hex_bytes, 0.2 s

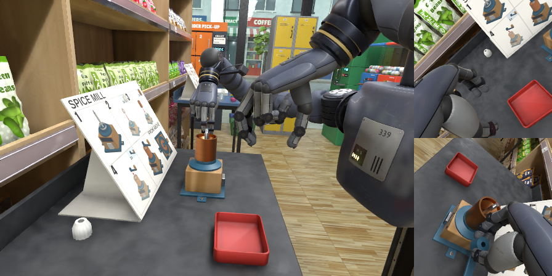R 15 207 730, 1 100 0, -15 0 -99, 15, tips 15 31 124, 23 59 125, 6 62 125, -10 43 56, -22 42 51. L 107 117 381, -1 100 0, 98 1 -18, 46, tips 15 -16 124, 24 -77 125, 6 -78 125, -10 -40 66, -21 -39 59. Base. Camera 1198, 1 31 95, 100 -4 0

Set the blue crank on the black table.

7ED7309187FD8049DBFFF800800800800800800800800800800800800800800800800800800800800800842800800800800800800800800800800800800800800800800800800
